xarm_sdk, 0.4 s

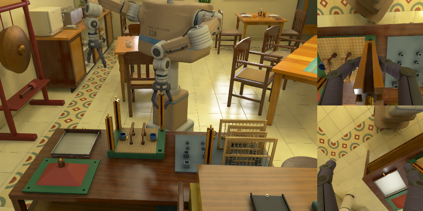R 345 -304 328, 0 0 -100, 0 100 0, 126, tips 0 -74 146, 0 74 147. L 343 188 191, 0 0 -100, -57 82 0, 19, tips 0 17 146, 0 -18 146. Base. Camera 1324 953 854, -69 -55 -47, -62 78 -1
right.set_servo_cartesian([345.1, -304.1, 328.1, -179.7, -0.3, -180.0])
right.set_gripper_position(850)
right.move_thumb(0.0, -74.4, 146.1)
right.move_index(0.0, 73.7, 146.7)
left.set_servo_cartesian([342.8, 188.3, 191.5, -179.9, 0.1, -145.0])
left.set_gripper_position(125)
left.move_thumb(0.0, 17.4, 145.7)
left.move_index(0.0, -17.7, 146.1)
base.move(0.0, 0.0, 0.0)

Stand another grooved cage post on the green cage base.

right.set_servo_cartesian([345.1, -304.3, 328.1, -179.7, -0.3, -180.0])
right.move_index(0.0, 73.6, 146.8)
left.set_servo_cartesian([341.0, 189.0, 181.7, -179.9, 0.1, -145.0])
left.set_gripper_position(23)
left.move_thumb(0.0, 8.2, 142.3)
left.move_index(0.0, -2.3, 140.2)
base.move(-0.1, 0.2, 0.0)
